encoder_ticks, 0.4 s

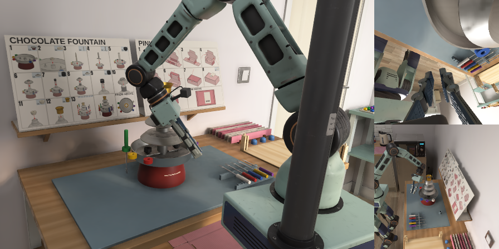R joints -27 32 3 104 -22 77 -23, 383 89 1012, -26 -54 -80, 90 -44 0, 17. Torso joints 403. Base. Camera -390 497 1358, 86 -42 -29, -42 -90 5
1741,2413,2082,3228,1802,2924,1791,17,403,0,0,2048

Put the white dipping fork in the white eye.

1962,2305,2012,3371,1913,2694,1721,17,403,0,0,2048
